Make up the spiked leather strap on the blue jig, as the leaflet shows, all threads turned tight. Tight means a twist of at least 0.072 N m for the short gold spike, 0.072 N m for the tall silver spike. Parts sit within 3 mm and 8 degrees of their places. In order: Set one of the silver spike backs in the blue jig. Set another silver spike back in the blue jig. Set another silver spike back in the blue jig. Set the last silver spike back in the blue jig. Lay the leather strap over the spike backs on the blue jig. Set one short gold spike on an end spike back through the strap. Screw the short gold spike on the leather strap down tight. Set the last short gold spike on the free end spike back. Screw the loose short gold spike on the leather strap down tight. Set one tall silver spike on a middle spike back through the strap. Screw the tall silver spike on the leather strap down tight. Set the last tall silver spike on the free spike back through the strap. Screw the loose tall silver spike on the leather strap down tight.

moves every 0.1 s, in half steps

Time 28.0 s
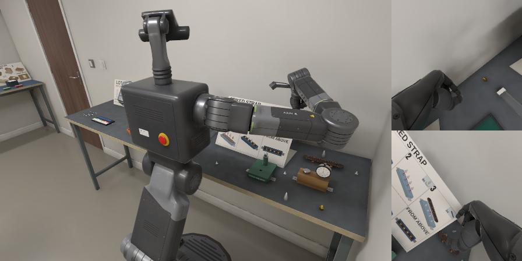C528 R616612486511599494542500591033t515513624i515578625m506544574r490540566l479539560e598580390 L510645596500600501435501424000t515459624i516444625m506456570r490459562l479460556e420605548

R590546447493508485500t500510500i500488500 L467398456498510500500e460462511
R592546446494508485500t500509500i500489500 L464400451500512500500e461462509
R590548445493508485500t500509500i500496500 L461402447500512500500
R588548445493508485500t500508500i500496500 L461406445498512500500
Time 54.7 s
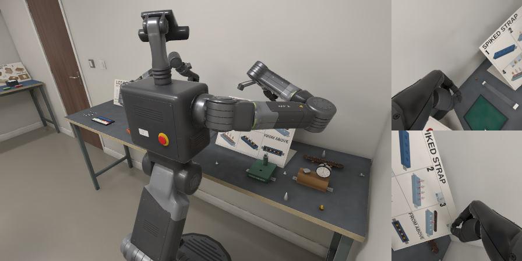C528 R594601499547586482536500593000t514538624i518550625m506544571r490541563l479540558e599582419 L493600573500600500422500437000t515458624i517447626m506456569r490460561l478460556e405588551

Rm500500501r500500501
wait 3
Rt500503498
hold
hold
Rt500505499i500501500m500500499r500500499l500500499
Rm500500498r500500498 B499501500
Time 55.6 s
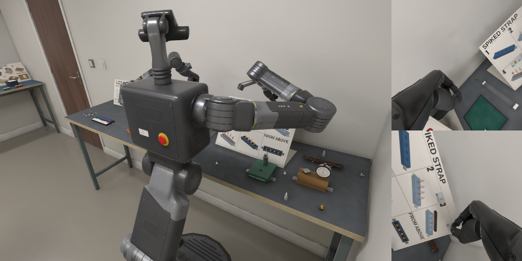C528 R594601499547586482536500593000t514538624i518549625m506544572r490541564l479540558e599582419 L493600573500600500422500437000t515458624i517447626m506456569r490460561l478460556e405588551

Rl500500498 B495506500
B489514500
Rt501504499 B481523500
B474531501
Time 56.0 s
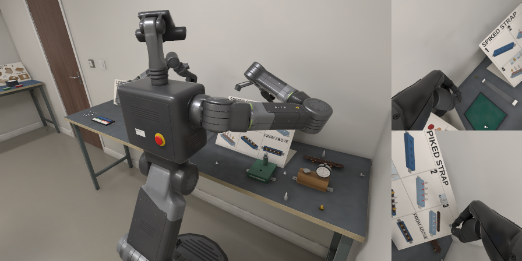C528 R589602498547587482536500593000t514538624i518549625m506544570r490541562l478540556e592582419 L488600572499600500422499437000t515458624i517447626m506456569r490460561l478460556e397587550

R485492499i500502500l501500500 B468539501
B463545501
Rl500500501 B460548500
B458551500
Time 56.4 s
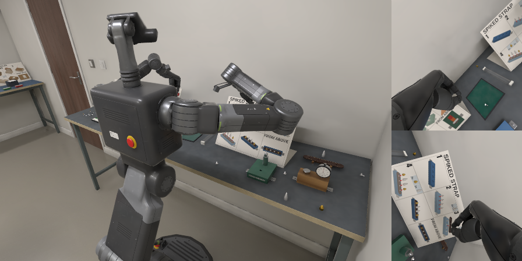C528 R563601497547586482536500593000t514538624i518549625m506544570r490541562l479540556e569581418 L462600571500600500423500437000t515458624i517447626m506456569r490460561l478460556e373587548

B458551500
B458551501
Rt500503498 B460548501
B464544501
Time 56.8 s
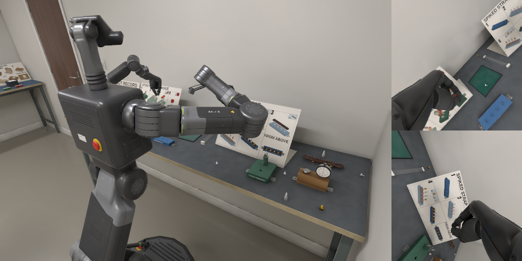C528 R535601496547586482536500593000t514538624i518549625m506544570r490541562l478540557e541582416 L434600569500600500423500437000t515458624i517447626m506456569r490460561l478460556e346588547

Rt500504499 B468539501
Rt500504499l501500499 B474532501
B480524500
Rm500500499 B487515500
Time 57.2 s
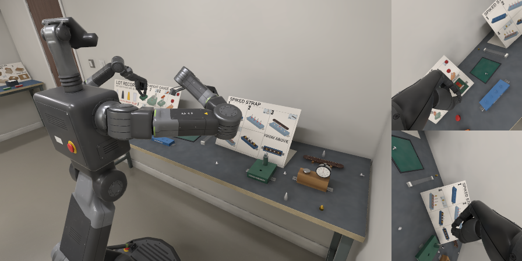C528 R516601495548586482536500593000t514538624i518549625m506544570r490541562l479540556e523582415 L415600568500600500423500436000t515458624i517447626m506456569r490460561l478460556e327588546

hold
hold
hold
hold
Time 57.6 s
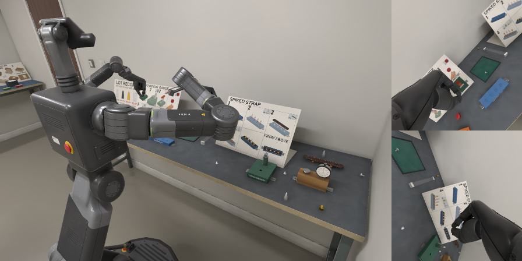C528 R515601494547586482536500593000t514538624i518549625m506544569r490541562l479540556e521582415 L414600568500600500423500436000t515458624i517447626m506456569r490460561l478460556e326588546

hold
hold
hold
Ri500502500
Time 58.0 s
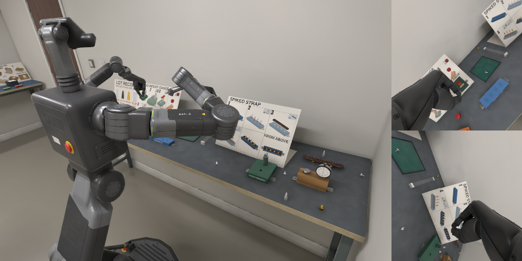C528 R514601495547586482536500593000t514538624i518549625m506544569r490541562l479540556e521582415 L413600568500600500423500436000t515458624i517447626m506456569r490460561l478460556e325588545

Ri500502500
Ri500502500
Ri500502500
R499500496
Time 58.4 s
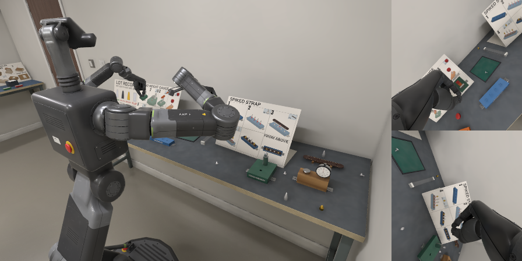C528 R515601495547586482536500593000t514538624i518549625m506544569r490540562l479540556e521582415 L414600568500600500423500436000t515458624i517447626m506456569r490460561l478460556e325588545

R501516494503498503500t500500499i499506501m500500501l500500501
R502540491504494509500t500493500i498516503m500500503r500500502l500500502
R507568486506492517500t500488500i499517501m500500505r500500504
R512590479507488523500t500490500i498517501r500500502l500500502
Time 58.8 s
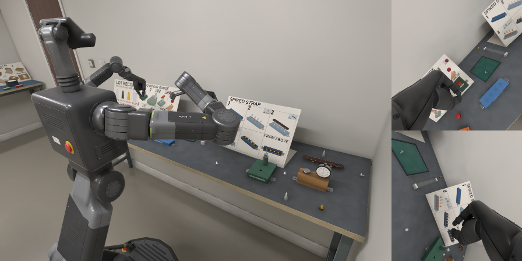C528 R515608494543589485533500594004t514532624i517560628m506543572r491540564l479540558e521585410 L414600568500600500423500436000t515458624i517447626m506456569r490460561l478460556e325588545

R513600477510488525500i499508499r500500502
R513602477510488525500t501499500i500501499
R510602479508488525500t501501501i500498499l500499501
R510604481508486525500i499498499
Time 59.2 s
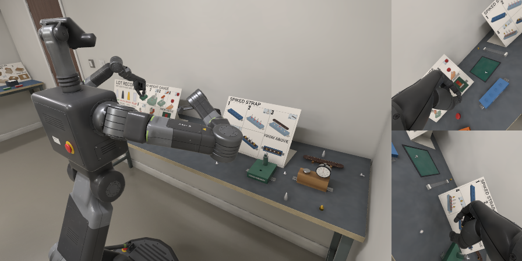C528 R517629490528596492525500597012t515527624i516566626m506544574r491540566l479539559e519591395 L414600568500600500423500436000t515458624i517447626m506456569r490460561l478460556e325588545

R509604484508486525500t500502501e489510449
R509604486508488525500
R508604488506488525500t500501500
R508604490506488525500
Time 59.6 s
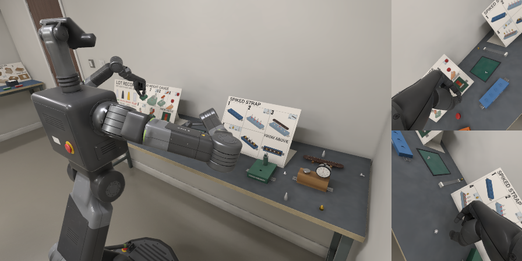C528 R519650488512599498516500599010t515529625i515565626m506544574r491540566l478539560e517594387 L414600568500600500423500436000t515458624i517447626m506456569r490460561l478460556e325588545

R505588495505490521500
R502570498503492516500
R500546498t500501500
R500528498
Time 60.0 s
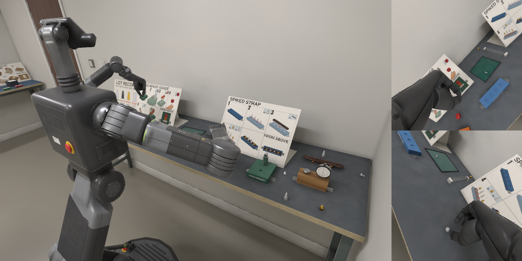C528 R519665487500600500511500599010t515529624i515565626m506544574r491540566l478539560e516598387 L414600568500600500423500436000t515458624i517447626m506456569r490460561l478460556e325588545

R498510498
R498502498
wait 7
R498496500
hold
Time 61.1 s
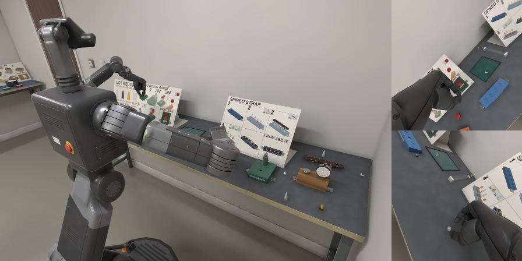C528 R519666488500600500511500599009t515530624i515565626m506544574r491540566l478539560e516599388 L414600568500600500423500436000t515458624i517447626m506456569r490460561l478460556e325588545

hold
R498498498
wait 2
R500510498
R500520498
R500526498
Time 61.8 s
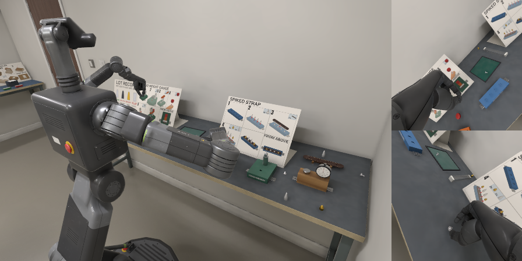C528 R519668488500600500511500599009t515530624i515565626m506544574r491540566l478539560e515600388 L414600568500600500423500436000t515458624i517447626m506456569r490460561l478460556e325588545

R500520498
R498514498
R498508500
hold
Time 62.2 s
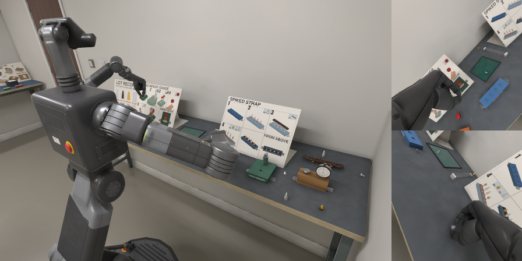C528 R519672488500600500511500599009t515530624i515565626m506544574r491540566l478539560e515601389 L414600568500600500423500436000t515458624i517447626m506456569r490460561l478460556e325588545

hold
hold
hold
R500498498500500502500
hold
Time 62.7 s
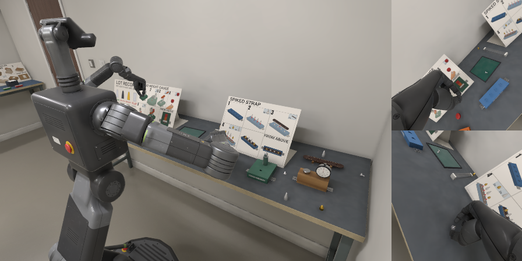C528 R519672488500600500511500599009t515530624i515565626m506544574r491540566l478539560e515601389 L414600568500600500423500436000t515458624i517447626m506456569r490460561l478460556e325588545

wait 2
Rt500503500i500499500
Rt500505500i500497500
R500496498t500505500
Rt500505500i500496500
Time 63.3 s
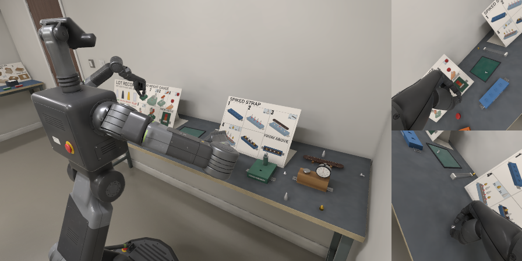C528 R519672488499600500511500599004t515534624i515563626m506544574r491540566l478539560e515601389 L414600568500600500423500436000t515458624i517447626m506456569r490460561l478460556e325588545

Rt500505500i500496500
Rt500504500
Rt500505500i501496500
Rt500505500i501496500
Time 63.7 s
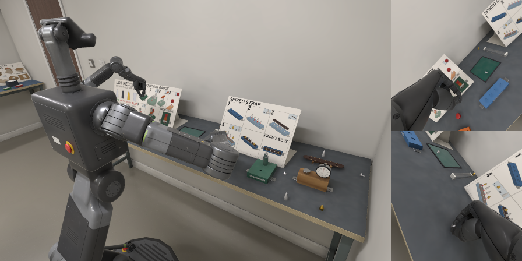C528 R519672488499600500511500599000t515540625i516559626m506544574r491540566l478539560e515601389 L414600568500600500423500436000t515458624i517447626m506456569r490460561l478460556e325588545

hold
Rt500503499i500498499
Rt500504498i500497498m500500498r500500498l500501498
Rt500505498i500495498m500500497r500500497
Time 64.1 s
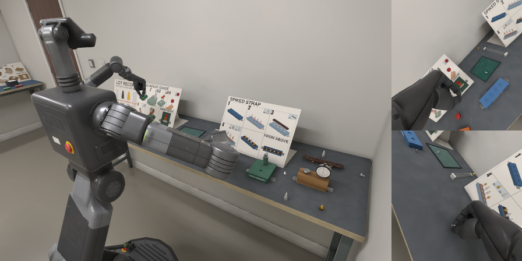C528 R519672488499600500511500599000t515541625i516558626m506544574r491540565l478539559e515601389 L414600568500600500423500436000t515458624i517447626m506456569r490460561l478460556e325588545

Rm500500497l501500498
Rm500500497r499501498l501500498
Ri500496499
Ri501495499
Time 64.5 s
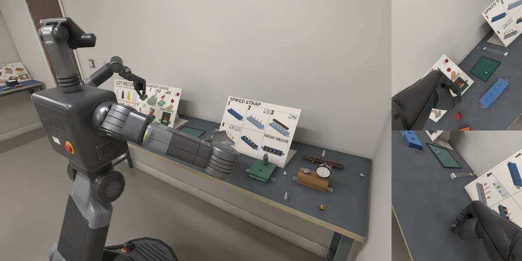C528 R519672488499600500511500599000t515542624i516557626m506544570r490541562l479540556e515601389 L414600568500600500423500436000t515458624i517447626m506456569r490460561l478460556e325588545

hold
hold
hold
R496478501500498500500
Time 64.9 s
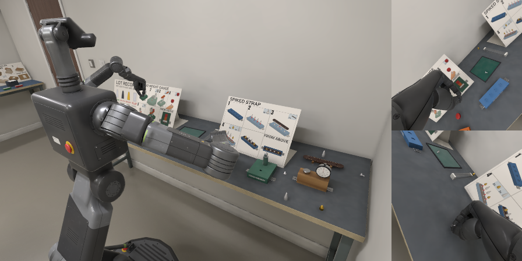C528 R519672488499600500511500599000t515541624i516557626m506544570r490541562l479540556e515601389 L414600568500600500423500436000t515458624i517447626m506456569r490460561l478460556e325588545

R489456507500494500500
R465442528502488498500
R438448551500482498500
R417458570500476500500
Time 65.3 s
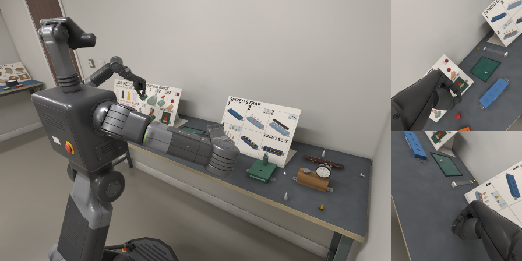C528 R513663492500600500503500600000t515541624i516557626m506544570r490541562l479540556e516600392 L414600568500600500423500436000t515458624i517447626m506456569r490460561l478460556e325588545

R415466576500476500500e502514575
R413474577500476500500e500514582
R413478577500476500500
R410484575500474500500t502505499m500500499r500500499
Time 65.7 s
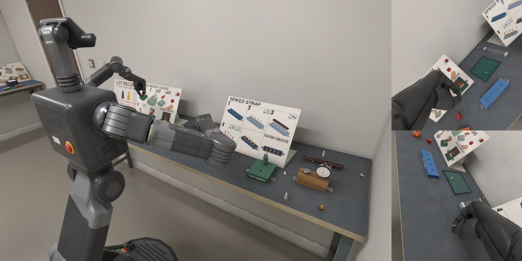C528 R496658507500600500487500599000t515541624i516557626m506544570r490541562l479540556e515603407 L414600568500600500423500436000t515458624i517447626m506456569r490460561l478460556e325588545

R410486575500476500500
R410488575502476500500
R411488577502476500500
R412492575500476500500
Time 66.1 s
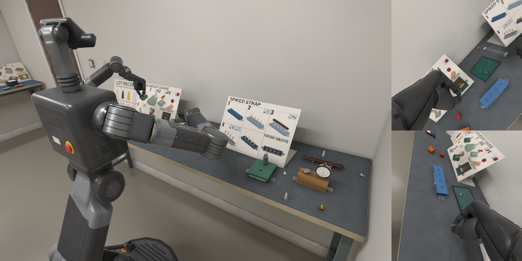C528 R479656522500600500471500596000t516541625i516557626m506544569r490541562l479540556e511607425 L414600568500600500423500436000t515458624i517447626m506456569r490460561l478460556e325588545

R408494576500476500500
R410498575500476500500e454500596
R412500575502476500500e449496593
R414506574502476500500
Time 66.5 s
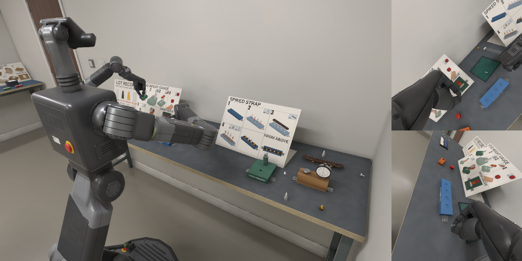C528 R461656537500600500456501590000t516541625i516557626m506544569r490541562l479540556e502607444 L414600568500600500423500436000t515458624i517447626m506456569r490460561l478460556e325587545

R415514570502476502500
R433528556502480502500
R455536537502484500500
R479534517
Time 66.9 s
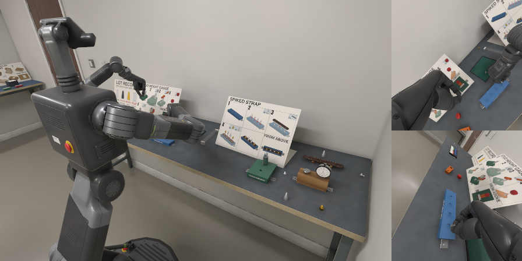C528 R447661549500600500443500582000t516541625i516557626m506544569r490541562l479540556e490609457 L413600568500600500423500436000t515458624i517447626m506456569r490460561l478460556e325587545

R493524504
hold
hold
hold
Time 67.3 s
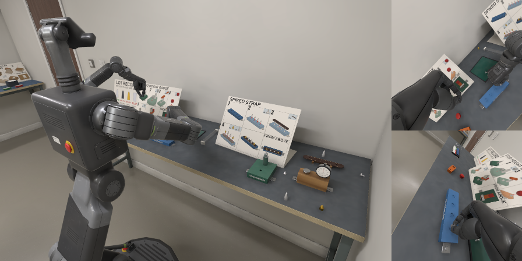C528 R446664549500600500442500582000t516541625i516557626m506544569r490541562l479540556e488610458 L414600568500600500423500436000t515458624i517447626m506456569r490460561l478460556e325587545

hold
hold
hold
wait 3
R503498495
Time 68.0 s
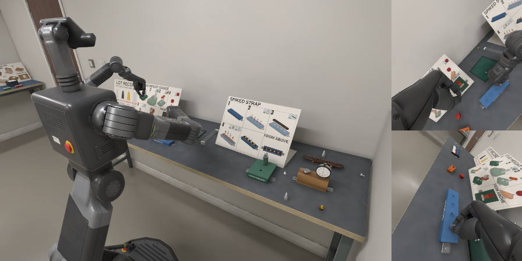C528 R446664550500600500442500582000t516541625i516557626m506544569r490541562l479540556e488610458 L414600568500600500423500436000t515458624i517447626m506456569r490460561l478460556e325587545

hold
hold
hold
R502504500500496500500
R502508500500494500500
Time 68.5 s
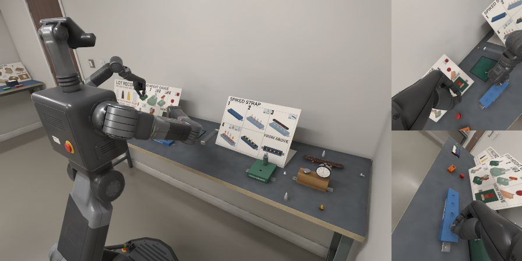C528 R447665549500600500442500581000t516541625i516557626m506544569r490541562l479540556e488610457 L414600568500600500423500436000t515458624i517447626m506456569r490460561l478460556e325587545

R502508500
R502506498
R502506498
R501506496
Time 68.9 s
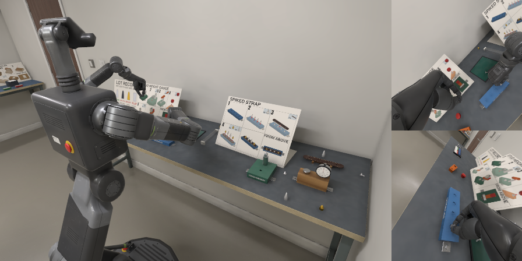C528 R447667550500600500440500580000t516541625i516557626m506544569r490541562l479540556e487611458 L414600568500600500423500436000t515458624i517447626m506456569r490460561l478460556e325587545

R499504496
R500502498
hold
hold
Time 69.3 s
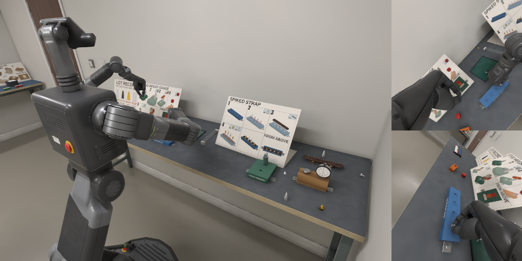C528 R447667550500600500440500580000t516542625i516557626m506544569r490541562l479540556e487611458 L414600568500600500423500436000t515458624i517447626m506456569r490460561l478460556e325587545

R501500496
hold
hold
hold
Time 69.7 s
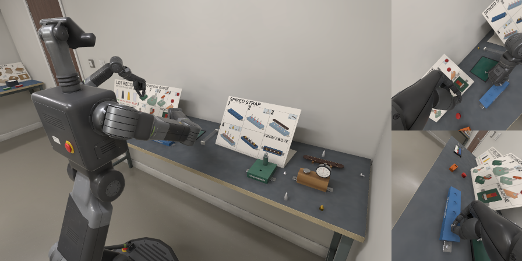C528 R447668550500600500440500580000t516542625i516557626m506544569r490541562l479540556e487611458 L414600568500600500423500436000t515458624i517447626m506456569r490460561l478460556e325587545

Rt500504499i500496499
Rt500501500i500499500
Rt500499500i500501500
Rt500499500i500501500
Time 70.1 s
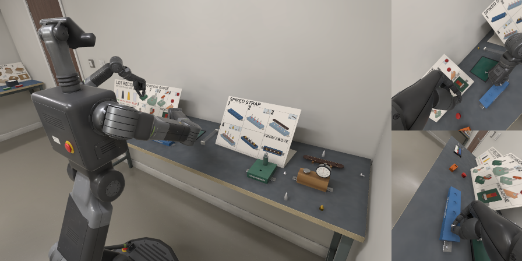C528 R447668550500600500440500580000t515540625i516558626m506544569r490541562l479540556e487611458 L414600568500600500423500436000t515458624i517447626m506456569r490460561l478460556e325587545

Rt500498500i500502500
Rt501498500i500503500
Rt500492500i499506500m500500501r500500501l500500501
Rt500489499i499509499m500500502r500500502l500500502
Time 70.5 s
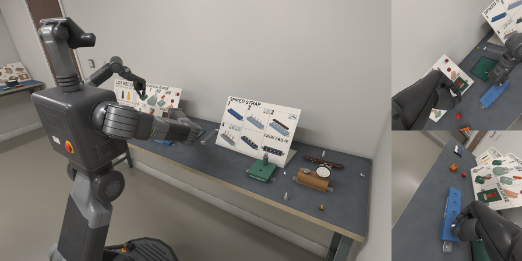C528 R447668550500600500440500580002t516536625i516562626m506544570r490541562l479540556e487611458 L414600568500600500423500436000t515458624i517447626m506456569r490460561l478460556e325587545

Rt500489499i499508499m500500502r500499503
Rt500495499i500503499m500500502r500500502l500500502
Rt499500500i500497500m500500502r500500502
Rt500502500m500500502
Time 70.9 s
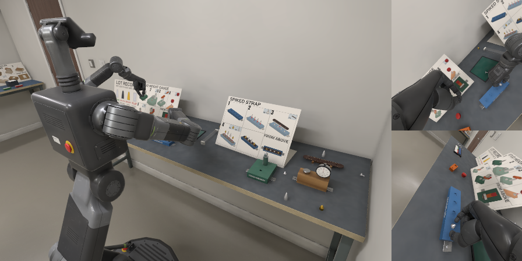C528 R447668550500600500440500580011t515529624i515566625m507544572r490541565l478540559e487611458 L414600568500600500423500436000t515458624i517447626m506456569r490460561l478460556e325587545

Rm500500502l501500501
Rt500501500
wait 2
R500474498500502500500t500498500i500502500
R500448498500506500500
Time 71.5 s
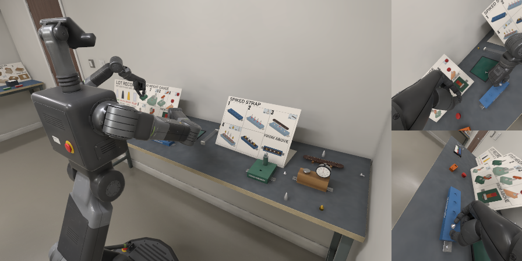C528 R447667550500600500441500580009t515530624i515564625m507544574r490541566l479539559e487611458 L414600568500600500423500436000t515458624i517447626m506456569r490460561l478460556e325587545

R502416498500514500500t500498500
R503396495500522500500e531456501
R507382492500528500500e533446503
R512382489500530500500e531446501
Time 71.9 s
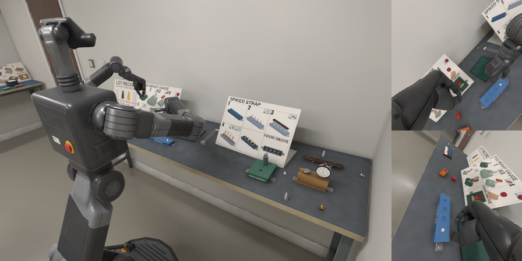C528 R448648549500600500452500588012t515528624i516566625m507544574r490541566l479539559e493603458 L414600568500600500423500436000t515458624i517447626m506456569r490460561l478460556e325587545

R525388482500530500500e533450493
R541394472500530500500
R563414459500528500500
R579434448498528502500
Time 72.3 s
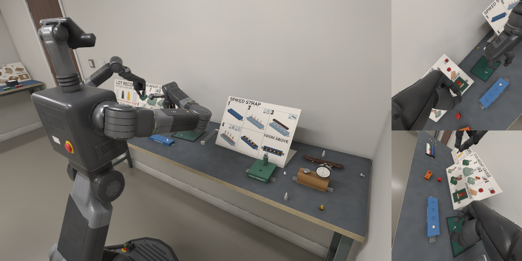C528 R455628545500600501470499595012t515528624i516566625m507544574r490541566l479539559e500594454 L413600568500600500423500436000t515458624i517447626m506456569r490460561l478460556e325588545

R591462441498528502500
R597482438500530500500
R599496437500530500500
R599498437498528500500e540494421
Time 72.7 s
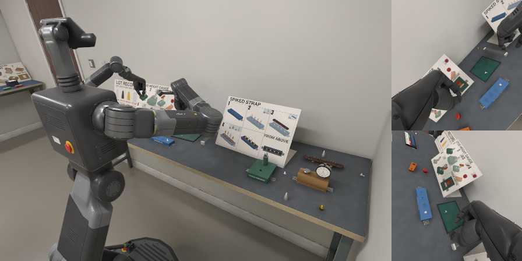C528 R473624534500600501490499599012t515528624i516566625m507544574r490541566l479539559e510593440 L414600568500600500423500436000t515458624i517447626m506456569r490460561l478460556e325588545

R601498437498528500500e538490420
R600498435500528498500
R598498435500530500500
R600498435500530500500
